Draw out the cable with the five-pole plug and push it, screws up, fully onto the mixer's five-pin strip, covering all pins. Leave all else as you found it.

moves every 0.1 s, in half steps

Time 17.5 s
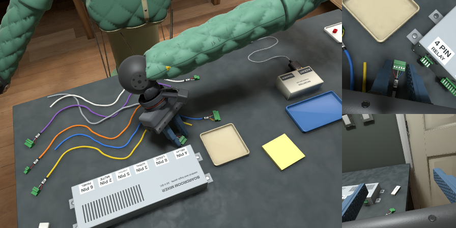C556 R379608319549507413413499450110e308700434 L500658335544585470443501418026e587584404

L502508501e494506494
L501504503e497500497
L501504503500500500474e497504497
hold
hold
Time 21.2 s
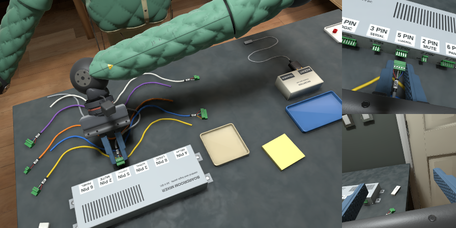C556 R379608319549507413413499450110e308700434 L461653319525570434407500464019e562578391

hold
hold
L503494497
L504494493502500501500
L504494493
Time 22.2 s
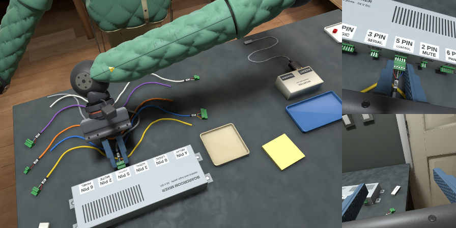C556 R379608319549507413413499450110e308700434 L462653316525571434407500464019e563578391

L504498495
L504498493
hold
hold
L504498493
L505498489
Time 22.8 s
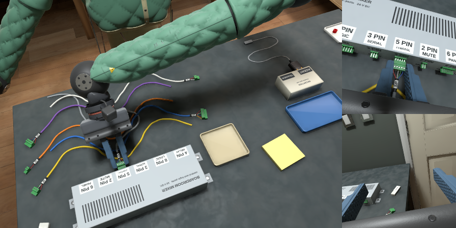C556 R379608319549507413413499450110e308700433 L462653315525572435407500464019e563579391

L506498487
L507498485
L510500482
L510500482
hold
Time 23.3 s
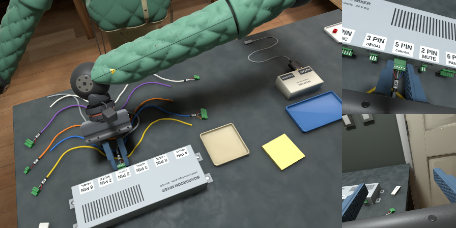C556 R379608320549507413413499450110e308700433 L462653314525572435407500464019e563579391

L507500485
L505498491
L503498499
L501498503
L501498504
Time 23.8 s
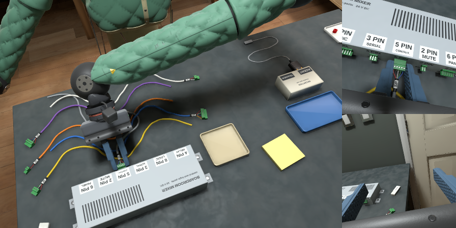C556 R379608319550507413413499450110e308700433 L462653314525571435407500464019e563579391

L500498506
hold
hold
hold
L501498504500500500515
L501498503
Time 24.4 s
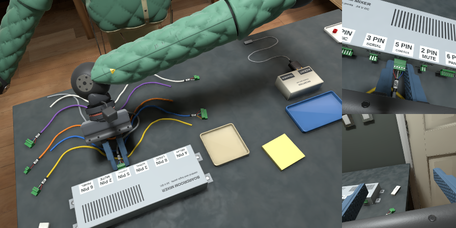C556 R379608319549507413413499450110e308700434 L462653314525570434407500464019e563579391

hold
L501494503
L497486510
L493474521
L491460535
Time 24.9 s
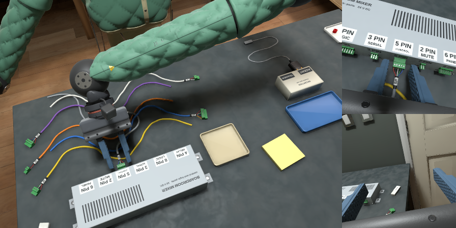C556 R379608319549507413413499450110e308700434 L462651316525571434407500464034e563577392

L494450546500500500526e502474507
L495440557e507462513
L500430567
L504430573
L511432573
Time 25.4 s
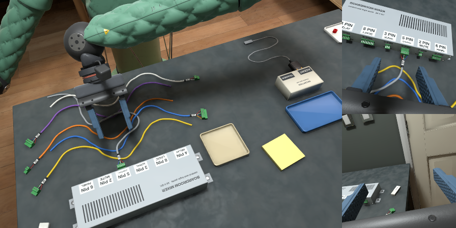C556 R379608319550507413413499450110e308700434 L461635331525571434406500465060e566567396

L517434574
L523436574
L523450562
L518466543
L511480524
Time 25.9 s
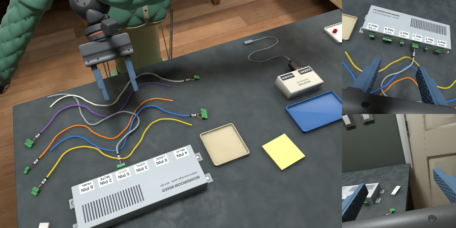C556 R379608320549507413413499450110e308700434 L465622347525571434406500465060e574558403

hold
hold
hold
hold
hold
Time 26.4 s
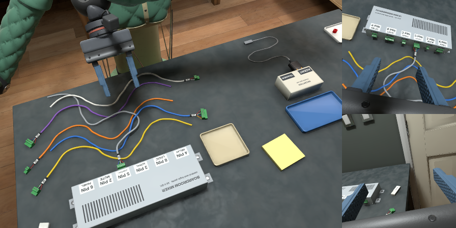C556 R379608319550507413413499450110e308700434 L466621348525571434407500464060e574558404

hold
hold
hold
hold
hold
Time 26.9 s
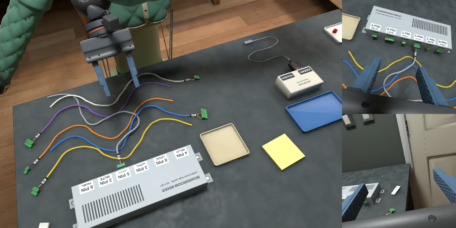C556 R379608319550507413413499450110e308700434 L466621348525571434407500464060e574558404

done
